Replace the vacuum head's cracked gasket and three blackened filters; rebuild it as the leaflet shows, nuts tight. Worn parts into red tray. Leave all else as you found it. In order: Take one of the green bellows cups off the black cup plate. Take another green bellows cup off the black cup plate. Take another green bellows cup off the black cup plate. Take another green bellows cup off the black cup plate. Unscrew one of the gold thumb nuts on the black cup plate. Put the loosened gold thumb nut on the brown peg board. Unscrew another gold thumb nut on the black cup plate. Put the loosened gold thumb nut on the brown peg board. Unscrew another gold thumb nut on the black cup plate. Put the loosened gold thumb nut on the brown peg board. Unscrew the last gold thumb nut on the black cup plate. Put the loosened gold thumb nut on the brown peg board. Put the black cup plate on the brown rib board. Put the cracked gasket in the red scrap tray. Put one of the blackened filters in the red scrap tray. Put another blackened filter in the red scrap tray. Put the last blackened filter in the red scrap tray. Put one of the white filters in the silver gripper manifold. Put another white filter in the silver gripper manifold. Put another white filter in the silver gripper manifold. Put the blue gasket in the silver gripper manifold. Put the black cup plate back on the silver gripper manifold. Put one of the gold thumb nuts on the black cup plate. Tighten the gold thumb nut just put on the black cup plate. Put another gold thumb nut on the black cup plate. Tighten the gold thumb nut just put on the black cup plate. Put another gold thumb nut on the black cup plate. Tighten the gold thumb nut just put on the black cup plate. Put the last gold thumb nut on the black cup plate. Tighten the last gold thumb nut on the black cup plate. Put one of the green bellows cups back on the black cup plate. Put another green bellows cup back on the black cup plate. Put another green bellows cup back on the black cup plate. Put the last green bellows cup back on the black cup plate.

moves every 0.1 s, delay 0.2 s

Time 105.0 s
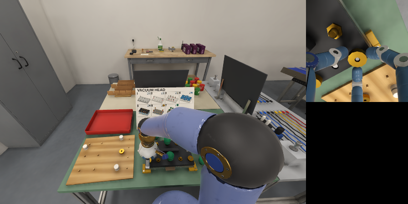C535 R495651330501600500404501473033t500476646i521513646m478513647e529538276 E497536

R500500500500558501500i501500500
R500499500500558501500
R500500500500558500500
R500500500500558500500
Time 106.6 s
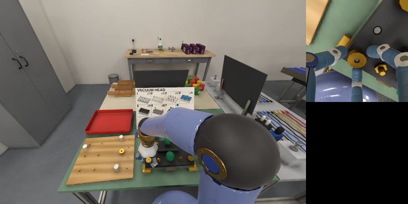C535 R495651330499600500600501506035t500475647i522513646m478513647e528538275 E497536

hold
Rt500506500i496498500m504498500
hold
Rt500506500i496498500m504498500
Ri496498500m505497500
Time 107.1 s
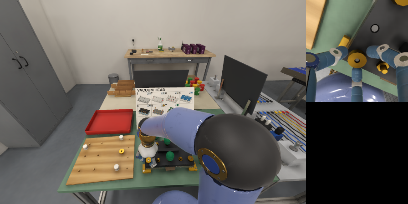C535 R495651330499600500600501505029t500479647i520512647m480512647e528538275 E497536

Rt500501499i496498500m501500500
Ri496498500m500500499
Rt500506498i496498498m505497497
Rt500511496i491495495m512493494
Rt500512496i489494494m514492494
hold
R501499500500488499500
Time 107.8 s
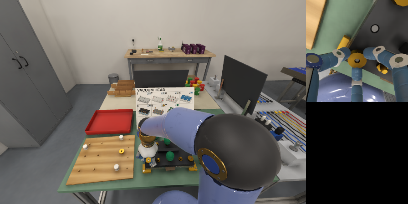C535 R495651330499600500600501505024t500481647i517510646m482510646e528538275 E497536

R501499500500466499500
R501499500500451500500t500511495i489493494
R501499500500446500500t500513494i487492493m515493493
R501499501500444500500t500514494i486491492m517492492
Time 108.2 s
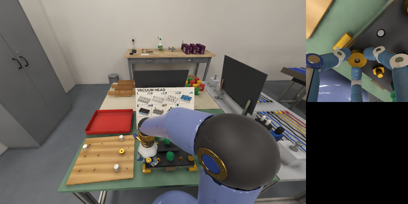C535 R495651330500600500589500546023t500481647i517510646m482509646e528538275 E497536

R501499501500445500500t500515493i485490491m518492491
R500499501500445500500
R500499501501444500500
R500499501501444500500
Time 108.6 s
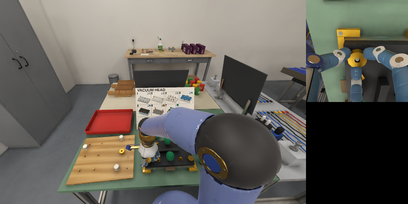C535 R495651330500600499526501597023t500481647i517510646m482509646e529538276 E497536

R500499501500445500500
R500499502500444499500
R500499502501444499500
R500499501501445500500
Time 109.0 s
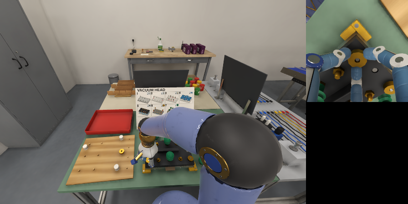C535 R495651330500600499446501584023t500481647i517510646m482509646e529538276 E497536

R499499501500445500500
R499499501500444500500
R499499501500445500500m517493492
R499499501500445500500
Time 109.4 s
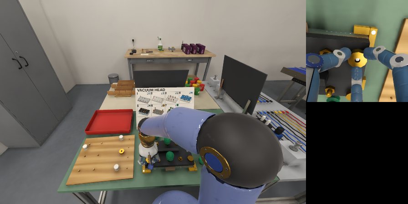C535 R495651330500600500402500518023t500481647i517510646m483509646e529538276 E497536

R499499501500444500500
R499499500501444500500
R499499500501445500500
R499499500500445500500
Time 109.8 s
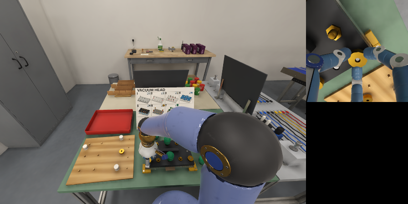C535 R495651330500600500421500439023t500481647i517510646m483510646e530538276 E497536

R500499500500445499500
R500499500500445500500
R500499500500445500500
R500499500500458500500
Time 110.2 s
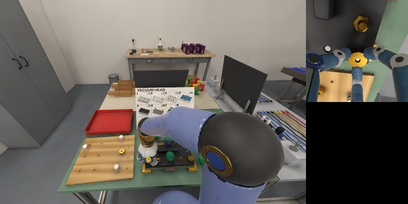C535 R495651330500600500491500400023t500481647i517510646m483510646e530538276 E497536

R500499499500479500500
R500499500500494500500
Rt500510496i489492494m512495495
hold
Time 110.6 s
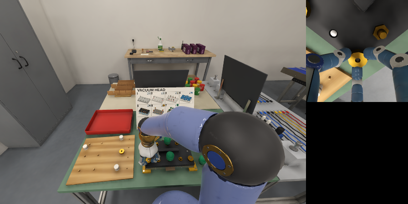C535 R495651330500600500530500405023t500481647i517510646m483510647e530538276 E497536

hold
hold
R501499500i488493494
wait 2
R500499499500501500500t500508496i491494495m510495495
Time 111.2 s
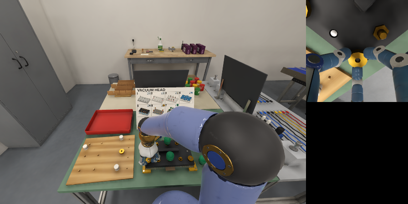C535 R495651330500600500530500405023t500481647i517510646m483511647e530538276 E497536

R500499499500503500500t500503499i497498499m503498499
R501499500500508500500t500499500i500501500m499500500
R501499500500516500500t500499500i501501500m499501500
R500499500500533500500t500498500i501501500m498501500
R500499500500549500500t500498500i502502500m498501500
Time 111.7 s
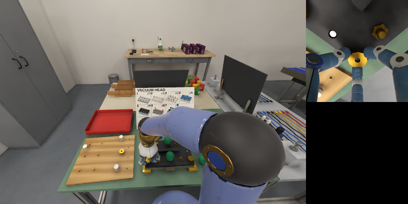C535 R495651330500600500521500402026t500479647i518510647m481512647e530538276 E497536

R500500500500556500500t500494500i505503500m496502500
R500500500500557500500t500496499i504503499
R500500500500558500500i502502500m498500500
R499500500500557500500m499500499
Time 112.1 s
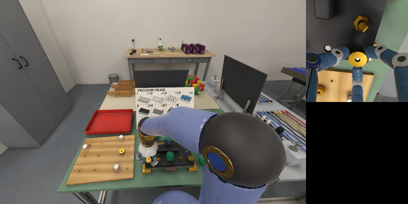C535 R495651330500600500451500413033t500476647i522512647m479513647e530538276 E497536

R500500500500556500500i499500500
R500500500500557501500
R500499500500557501500
R500499500500558500500
